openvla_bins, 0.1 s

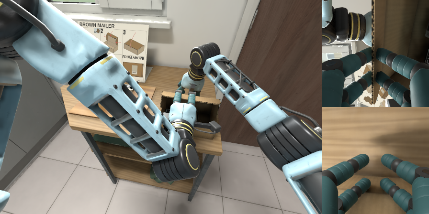R 112 -50 628, -10 48 87, 96 27 -4, 14, tips 19 -15 131, 19 15 131, -19 14 131, -19 -14 131. L 73 -25 439, 21 -56 80, -2 81 58, 0, tips 19 7 128, 19 -5 130, -19 -6 130, -19 6 130. Base. Head 11 43. Camera 459, 0 -73 -68

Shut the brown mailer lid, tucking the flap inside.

128 128 128 128 128 128 32 128 128 128 128 128 128 128 128 128 128 128 128 128 133 131 131 129 129 0 128 128 128 128 128 128 128 128 128 128 128 128 128 128 128 128 128
